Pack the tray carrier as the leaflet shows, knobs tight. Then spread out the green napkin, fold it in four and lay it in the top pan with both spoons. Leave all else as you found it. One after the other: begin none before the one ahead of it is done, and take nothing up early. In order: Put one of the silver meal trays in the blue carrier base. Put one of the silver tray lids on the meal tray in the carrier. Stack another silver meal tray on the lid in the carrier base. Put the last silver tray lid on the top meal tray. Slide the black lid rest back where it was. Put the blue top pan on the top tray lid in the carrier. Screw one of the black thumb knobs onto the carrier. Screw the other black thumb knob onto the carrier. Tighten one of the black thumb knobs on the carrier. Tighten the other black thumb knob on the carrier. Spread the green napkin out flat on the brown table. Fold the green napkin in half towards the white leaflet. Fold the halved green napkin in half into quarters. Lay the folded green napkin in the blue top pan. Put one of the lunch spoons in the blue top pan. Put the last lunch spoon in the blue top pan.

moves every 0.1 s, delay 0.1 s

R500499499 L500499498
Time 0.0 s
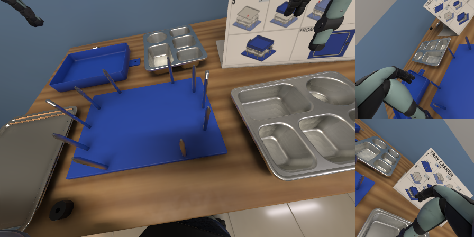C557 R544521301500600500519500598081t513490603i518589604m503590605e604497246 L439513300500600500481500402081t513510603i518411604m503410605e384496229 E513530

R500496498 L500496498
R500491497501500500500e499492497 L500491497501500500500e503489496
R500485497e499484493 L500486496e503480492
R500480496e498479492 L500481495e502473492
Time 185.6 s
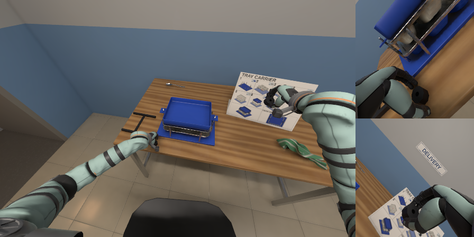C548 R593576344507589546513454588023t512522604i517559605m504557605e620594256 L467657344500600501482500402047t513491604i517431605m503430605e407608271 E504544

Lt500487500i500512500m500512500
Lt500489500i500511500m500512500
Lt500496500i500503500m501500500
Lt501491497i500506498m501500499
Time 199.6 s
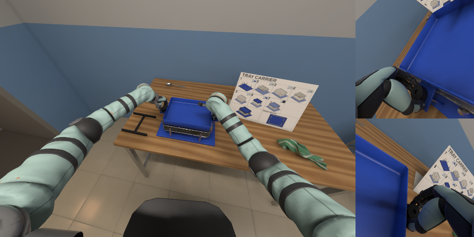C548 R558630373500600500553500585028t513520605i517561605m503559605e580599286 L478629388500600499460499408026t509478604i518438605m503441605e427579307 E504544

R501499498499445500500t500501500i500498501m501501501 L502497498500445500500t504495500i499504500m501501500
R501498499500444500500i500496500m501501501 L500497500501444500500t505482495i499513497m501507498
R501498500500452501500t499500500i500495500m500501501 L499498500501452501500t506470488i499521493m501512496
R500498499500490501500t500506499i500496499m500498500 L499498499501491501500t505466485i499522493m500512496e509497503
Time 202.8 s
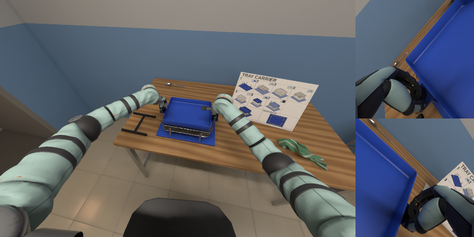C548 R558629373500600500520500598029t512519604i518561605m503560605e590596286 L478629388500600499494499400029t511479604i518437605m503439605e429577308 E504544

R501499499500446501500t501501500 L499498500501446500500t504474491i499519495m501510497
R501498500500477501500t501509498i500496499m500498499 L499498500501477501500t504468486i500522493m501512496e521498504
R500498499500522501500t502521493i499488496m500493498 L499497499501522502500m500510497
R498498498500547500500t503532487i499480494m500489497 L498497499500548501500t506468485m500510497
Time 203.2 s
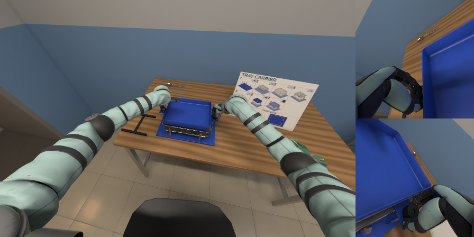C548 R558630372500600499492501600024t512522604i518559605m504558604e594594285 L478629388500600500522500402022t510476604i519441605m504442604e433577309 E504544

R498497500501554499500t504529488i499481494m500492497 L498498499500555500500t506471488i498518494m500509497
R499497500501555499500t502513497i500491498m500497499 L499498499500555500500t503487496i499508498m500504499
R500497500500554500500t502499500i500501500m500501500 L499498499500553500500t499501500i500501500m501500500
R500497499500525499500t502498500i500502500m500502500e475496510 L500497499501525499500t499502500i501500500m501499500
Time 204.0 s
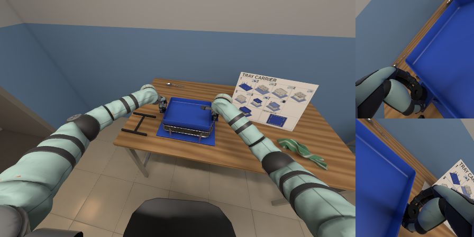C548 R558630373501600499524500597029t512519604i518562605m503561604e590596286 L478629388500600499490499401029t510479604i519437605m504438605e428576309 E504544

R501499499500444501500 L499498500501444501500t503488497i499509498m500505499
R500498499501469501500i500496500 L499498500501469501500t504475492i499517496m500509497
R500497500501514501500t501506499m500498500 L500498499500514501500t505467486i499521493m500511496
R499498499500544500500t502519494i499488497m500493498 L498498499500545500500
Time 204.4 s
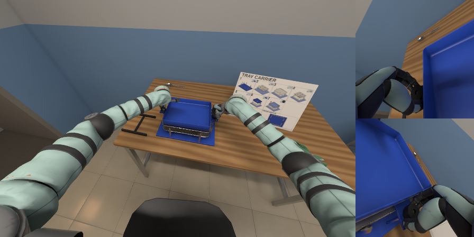C548 R557630373500600500489500599027t512521604i518560606m503561605e595593285 L478629388500600499525499403022t510476603i518441605m503442604e433576310 E504544

R498498499500554500500t504530487i499481493m501490496 L498498499500554500500i499521493m501509497
R499497500500555500500t502515496i499490498m500497499 L499498499500555500500t503484495i499511498m500505499
R500497500500554500500t501498501i500501500m500503501 L500498499500554500500t499501500i500501500m500500499
R500497499501533499500t502497500i500502500m500504501 L501498499501533499500t499502500i499500500m500499500
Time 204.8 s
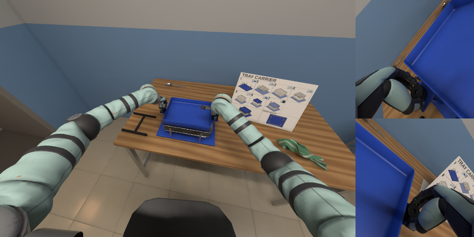C548 R558630373499600499565501576024t510522604i518559605m503559605e579597289 L478629389499600499447499415023t511476604i518439605m503442605e427575308 E504544

R501498499501491499500t502497500i500503500m500505501e511497500 L501498499501491499500t499502500i500499500m500499500
R501498499500459499500t502497500i500502500 L501498497500459501500t499501500m500498500
R502498497500448500500i500502500m500501500 L502498497500448501500e512497505
R502499498500445501500t501504500i499495500m500495500 L501497499501446501500t503497500i499503500m500501500
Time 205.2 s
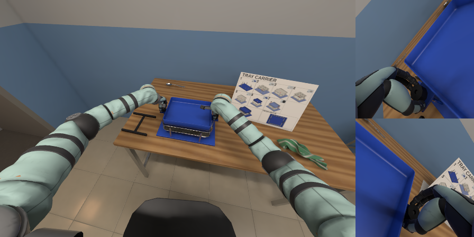C548 R558630373500600500528500596032t512518604i518562605m503563605e590595286 L478629388500600499486499401028t510479604i519437605m503439604e427574309 E504544

R501499499499444500500i499495500 L500498500501445501500t504483496i499512498m501506499
R500497500500462500500i500495500m500495500 L499498500501462500500t505472490i499519495m501510498
R500497499501505501500t500503499m500499499 L499498499501504500500t506468486i499520493m501510497
R499498499500539501500t501517495i500489497m500496498 L498498499500540501500t507467485i499521493m500510497
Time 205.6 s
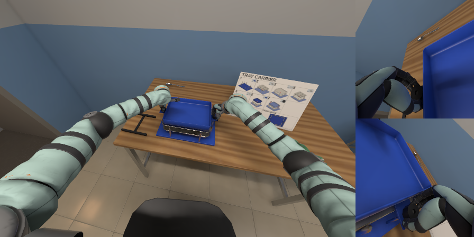C548 R558630372500600500486500599026t513521604i518559606m503558605e597592285 L478629388501600500529500404022t510476604i518441605m504443604e433575310 E504544

R498498499500552500500t503528489i499481493m500492496 L498498499500554501500
R499497499501555499500t502518495i499488497m500495499 L499498499500555500500t504480493i499513496m500506498
R500497500501555499500t502501500i500499500m500500501 L500498499500554500500t500497499i499502499m500501499
R500497499500540499500t502497501i500502501m500502501 L500498499501541499500t499501500i499500500m500499500
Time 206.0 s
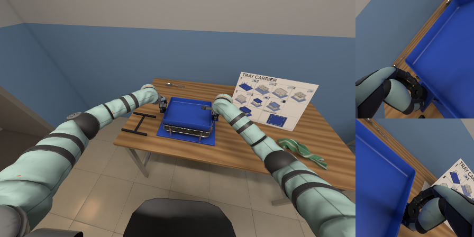C548 R558630373499600500562500579024t510521604i519558605m503557605e581596289 L478629388499600499450499413023t510476604i519440605m503442604e426574308 E504544

R500497499500501499500t502498500i500503500m500503500 L501498499501501499500t499502500i500499500m501499500e501496502
R500498499500466500500t502497500i500503500m500503500 L501498498500465500500t499502500i500499500m501498500
R502499498500450500500i500503500m500503500 L502497497500450500500t500502500i500498500m500497500
R502499497500445500500t501504500i499495500m501497500e545486490 L502497498500446500500t504495499i499503499m500501500
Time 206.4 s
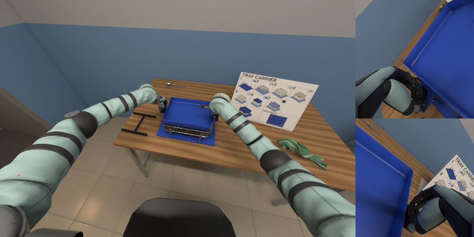C548 R558630373500600500534500594031t512518604i519562606m503561605e589595287 L478629388500600499480499402028t509479604i519437605m504439605e426572309 E504544

R501499498500444501500t501508499i499493499m501497500 L500498500500445500500t505481495i498513497m500507499
R500498500500452501500t502520495i499485496m501493498 L499499500501452501500t505470489i498521494m500511497
R500497500500491501500t503529488i499479492m500490496 L499498499501491501500t505468486i499521494m500510497
R499497499500532501500t503531486i499478492m500490496 L499498499500533501500t506468486
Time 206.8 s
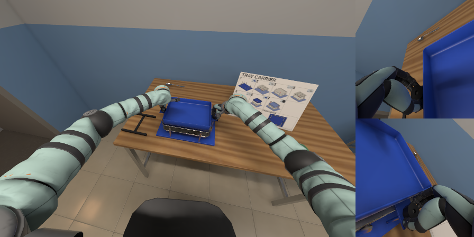C548 R557630373500600499481501598023t513522604i518558605m504557605e598590285 L478629388500600500533500406022t510476604i518441605m503442604e434574311 E504544

R498497499500551500500t503532486i499478492m500490497 L497498499500551500500e469495496
R498497500501555499500t502524491i499483495m500493498 L498499499500555499500t505475491i499516496m500507498
R499497500501554499500t502508498i499494499m500497499 L499499499500554500500t501492498i499506499m500502500
R500497499500549500500t502499500i499501500m500500499 L500498499500549500500t499501500i499500500m500499500
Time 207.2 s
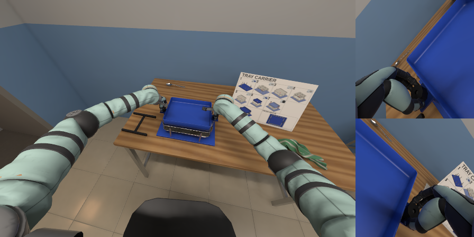C548 R558630373499600500556500583023t511522604i519558605m503557605e584595289 L478629389499600499456499410022t510476604i518440605m503442605e426572309 E504544

R501497499500516499500t502499500i499502500m500501500 L500498499500516499500t499502500i500500499
R500498499500476499500t502499500i500503500m500502500 L501499498500477499500t499502500i500499500m500498500
R501498498500454500500t502499500i500503500m500503500 L501498497500455500500t500502500i500498500m500497500
R502498498500447500500t500501500i500499500m501501501 L502497498501447500500t502501500m500499500
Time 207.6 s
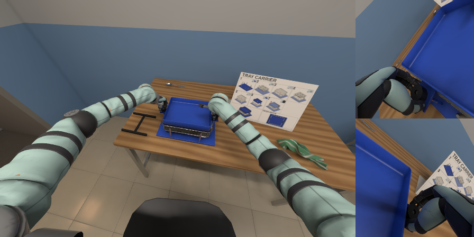C548 R558630373500600500542500591029t513519604i518561606m503560605e588595288 L478629388500600499471499404028t509479604i518437605m503439605e426571309 E504544

R501498498500445501500i499498500 L501498500501445500500t504499500i499501500
R500498499500444501500t501515497i499489498m500495499 L500499500500445500500t504485497i499510498m500505499
R500498500501473501500t502527491i499482495m500491497 L500498499500473500500t504473491i499518496m501509498
R500498500501518501500t504532486i499477492m500489496 L500498499500518500500t505467485i499521493m501511496e487497499
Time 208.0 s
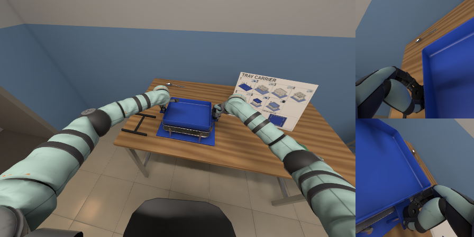C548 R558630373500600500477500597023t513522604i518559605m503557605e598590285 L478629389500600500536500407023t510477604i517440605m503442604e436573311 E504544

R498498499500546500500i499479492 L498498499500546500500m500509497
R498498500500554500500t503530487e467509512 L498498499500555500500t506469486m500509497
R499497500500554500500t501515496i499489498m500496499 L499498499500554499500t502485496i500511498m500504499
R500497500500552499500t501500500i500501500m501500500 L500498499500552499500t499501500i501501500m501500500
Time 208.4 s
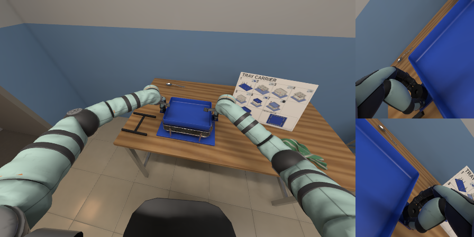C548 R558630373499600500549501587022t512523604i518559605m503557605e587594289 L478629388499600499463499407022t512475604i516439605m503442604e426571309 E504544

R500498499500532499500t501499500m500501500 L501498499500532499500t498502500i501500500m501499500
R500498499501492499500t502499500i500502500m500502500 L502498499500492499500t498502500i500499500m501498500
R501498499501461500500t502499500i500503500m500502500 L502498497500461500500t499502500m500498500e502500500
R502498497500449500500t502499500i500503500m500502500 L502498497501449500500i500499500m500498500
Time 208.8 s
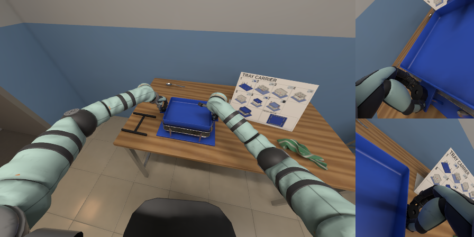C548 R558630373500600500549500587028t513519605i518561605m503560605e587595288 L478629388499600499464499407027t510479604i517437605m504440605e426571309 E504544

R502498498499445500500t500501500i500495500m501500500 L501498499501445500500t503498500i501502500m500500501
R501499499499444500500t500510498i499493499m500497499 L500498500501444500500t504484496i500511498m500505499
R500498500500451501500t502523493i499485496m500492498 L499498500501451500500t505472490i500519495m500510497
R500498500501473502500t503532486i499478492m500489496 L500498499500473500500t505467485i499521493m500511496
